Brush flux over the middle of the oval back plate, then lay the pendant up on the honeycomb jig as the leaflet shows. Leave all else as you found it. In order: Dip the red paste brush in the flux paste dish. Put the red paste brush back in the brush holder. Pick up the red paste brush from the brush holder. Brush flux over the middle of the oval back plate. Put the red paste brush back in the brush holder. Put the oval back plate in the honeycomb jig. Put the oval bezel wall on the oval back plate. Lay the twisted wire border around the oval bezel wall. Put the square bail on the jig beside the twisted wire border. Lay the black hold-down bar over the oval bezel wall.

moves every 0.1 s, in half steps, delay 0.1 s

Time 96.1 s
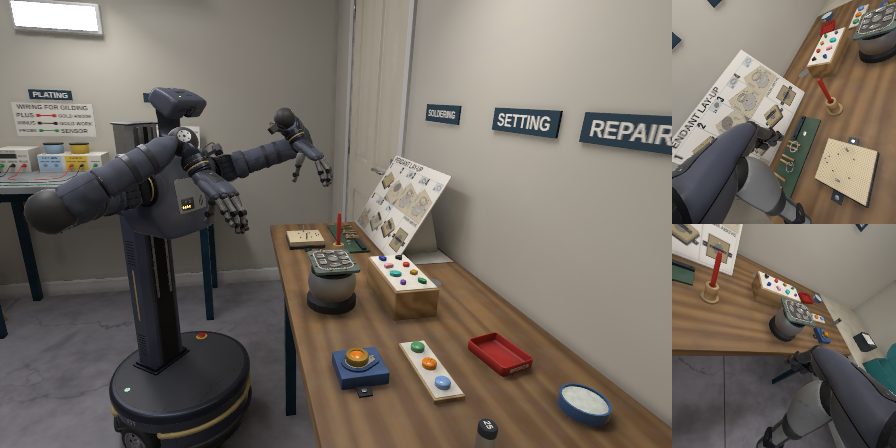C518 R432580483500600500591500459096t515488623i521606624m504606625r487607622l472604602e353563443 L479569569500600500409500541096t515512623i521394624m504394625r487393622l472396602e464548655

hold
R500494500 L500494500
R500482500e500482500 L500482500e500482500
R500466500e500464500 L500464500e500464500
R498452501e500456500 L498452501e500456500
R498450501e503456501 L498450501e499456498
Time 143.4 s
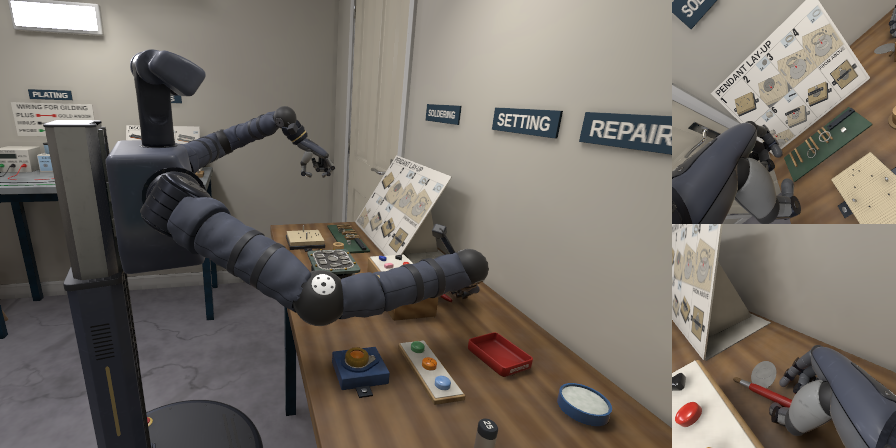C518 R566614472463576554581497559010t515529624i515565625m506543574r490540566l478539559e494586398 L484567574500600500401500484019t517477606i517430607m506457574r490460566l479461560e396544613

R499510503t500498500i500501500m500500501r500500501l500500501
Rt499499500
hold
Rt498502501i500497501
Ri500497500
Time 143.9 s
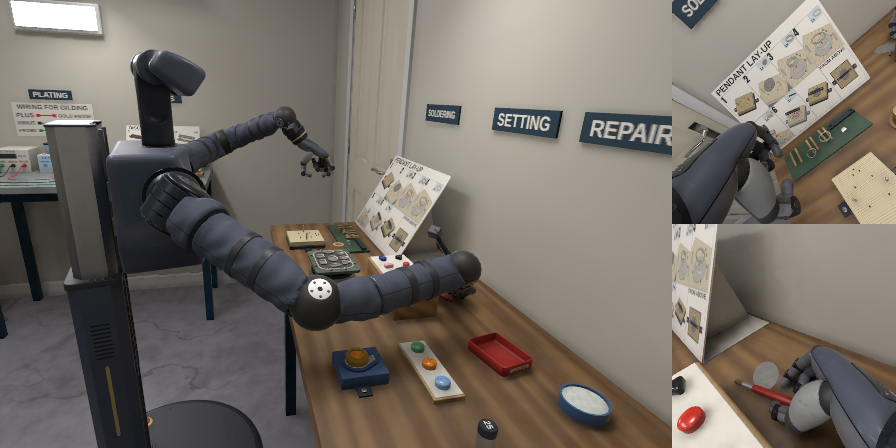C518 R566615472463575555581497558010t516529624i515564626m506543575r490540566l478539560e493586398 L484567574500600500401500484019t517477606i517430607m506457574r490460566l479461560e396544613

Rt498504500i500495500
Rt498505500i500494500
Rt498506500
R500506500t498506500i501494500
Rt498506500i501494500
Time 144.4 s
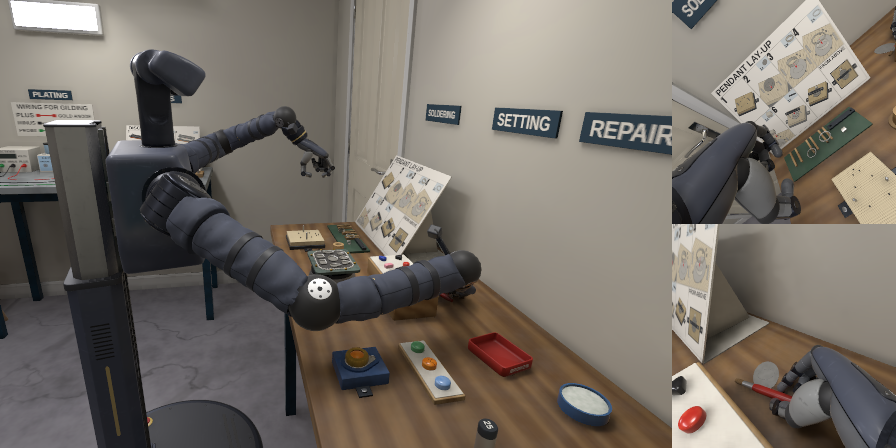C518 R566615472463575555581497558002t517533625i516558626m506543575r490540566l478539560e493586398 L484567575500600500401500484019t517477606i517430607m506457574r490460566l479461560e396544613

Rt498504499i500496499
Rt498510496i501492496m500500498r500500498l501500498
Rt499515494i502487494m500500497r500500497
Rt500517494i503486494m500500497r500500497l501500497
Rt499515495m500500497r500500497
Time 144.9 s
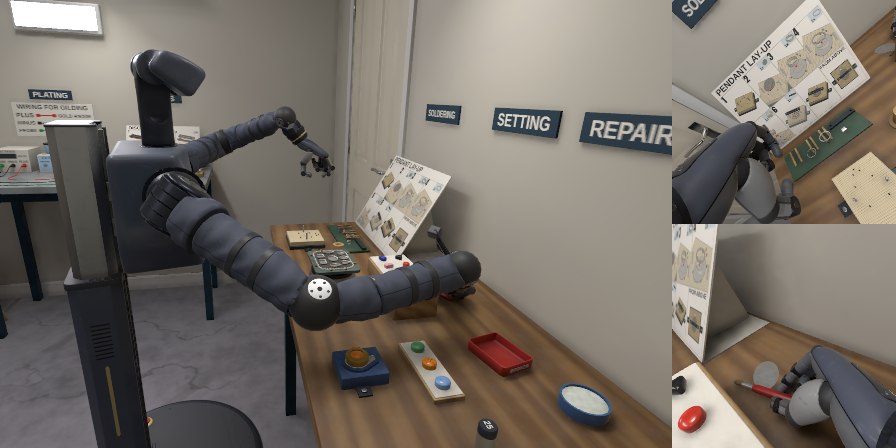C518 R566615472463575555581497558000t517535625i516556625m506544572r490540564l479539558e493586398 L484567575500600500401500484019t517477606i517430607m506457574r490460566l479461560e396544613

Rm500500497r500500497l501500497
Rm500500497r500500497
Rm500500497r500500497l500500498
Rm500500497r500500497l500500498
hold
Rm500500497r500501498l500501498
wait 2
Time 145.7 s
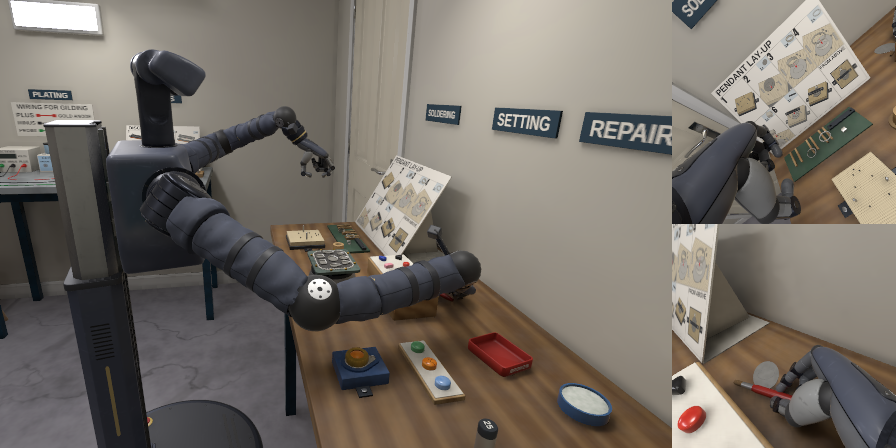C518 R566615472463575555581497558000t517535625i517556625m507544564r490541558l479540552e493586398 L484567575500600500401500484019t517477606i517430607m506457574r490460566l479461560e396544613

R500502500t500515495m500501498r499501499l500501499
R500498500
R500492500
R500484500t500511497i500491497r500501499l500501499
R502478499t501507498i500494498r500502499
R503478501t499501500m500500501r500501500l500500501
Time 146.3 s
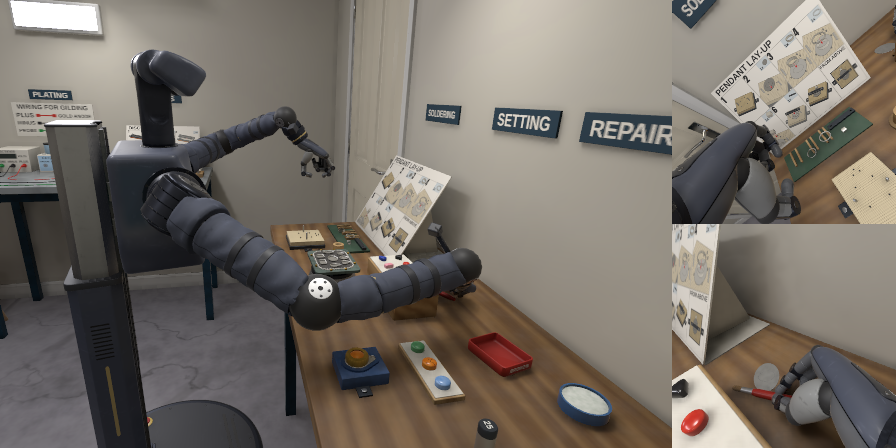C518 R566613472463575554581497559000t517541623i517551624m507545563r490542556l478542551e494585397 L484567575500600500401500484019t517477606i517430607m506457574r490460566l479461560e396544613

R505478501t499503499i500496499
R505480501t499501501i500500501m500499511r500498510l501497509
Rt499502501
Rt499503501i500498501r500499507
Rt500502499i500498499l500500501
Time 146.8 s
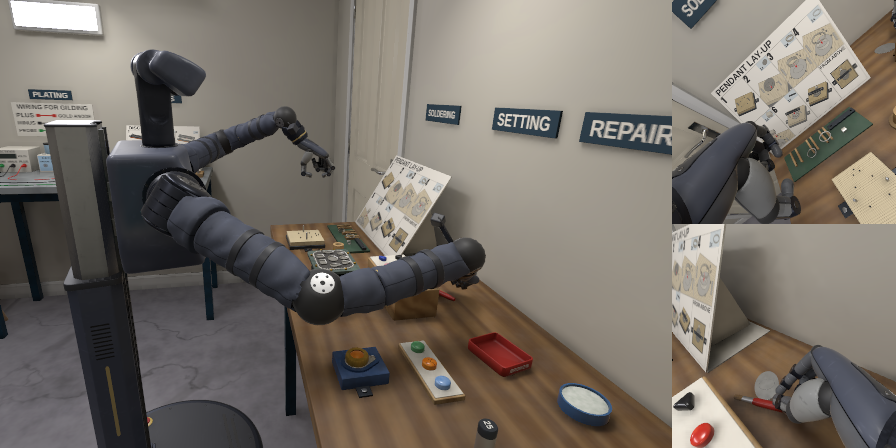C518 R567608472463575554581498559000t515540625i517553626m507544573r490540566l479539560e495583398 L484567575500600500401500484019t517477606i517430607m506457574r490460566l479461560e396544613

R504498502492500495500t500498499i500501500
R508494509484498489500t500489500i499511501
R510492513477498486500t500481500i499520500
R511494514474498483500t500481500i499519500
R514494515474498483500i499512499
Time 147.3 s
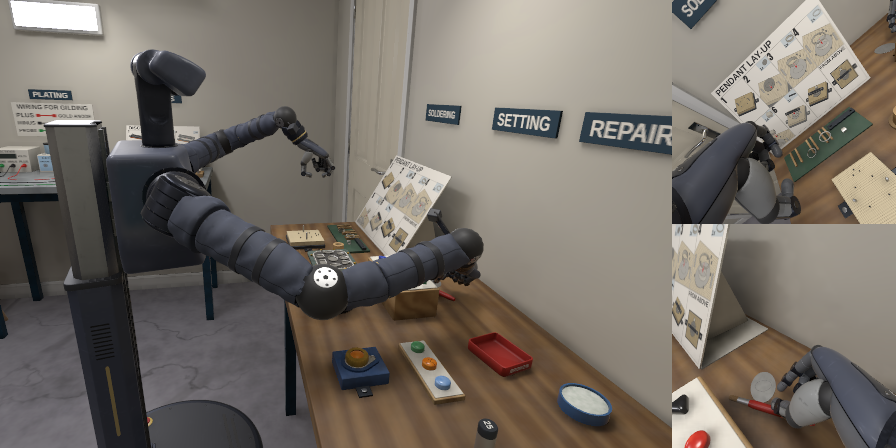C518 R570608474471587541580499560018t515524625i516570626m507544574r490540566l478539559e497580400 L484568575500600500401500484019t517477606i517430607m506457574r490460566l479461560e396544613

R514494515474498483500
R513494513475498482500
R509494511479500485500
R504496507488500491500
R502498503495500496500
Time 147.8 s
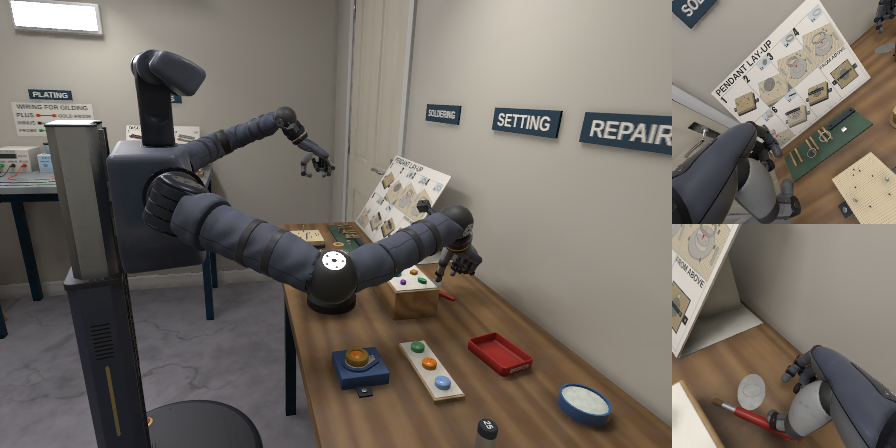C518 R573607476483596523579500561026t515518624i515575625m507544574r490540566l478539559e500576404 L484568575500600500401500484019t517477606i517430607m506457574r490460566l479461560e396544613

hold
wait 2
Rt500499501i500503501
Rt500491502i500511502
Rt500480501i500521501
Rt500475498i500525497
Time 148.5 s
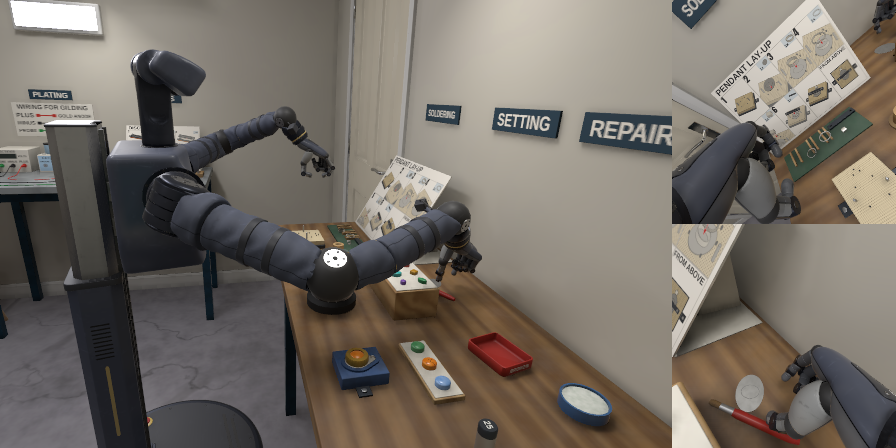C518 R573607477484596522579500561036t515512626i515583627m507544574r490540566l478539559e500576404 L484568575500600500401500484019t517477606i517430607m506457574r490460566l479461560e396544613

Rt500480497i500518497
hold
hold
hold
hold
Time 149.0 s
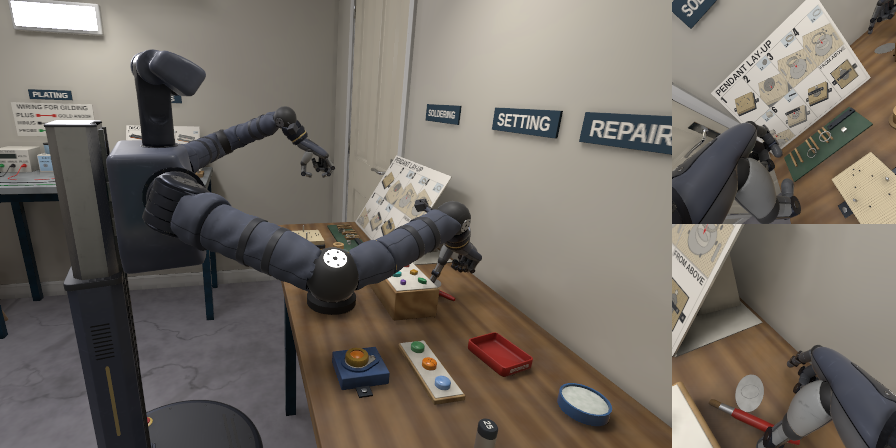C518 R573607477483596522579500561071t515488623i515605623m507544574r490540566l478539559e500576404 L484568575500600500401500484019t517477606i517430607m506457574r490460566l479461560e396544613

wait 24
Rt500506501i500495502
Rt500514501i500483500
R496502498t500515500i500483497
R492504495t500512495i500487493
R491508493t500510489i501488484
R489508493t501511484i502489487
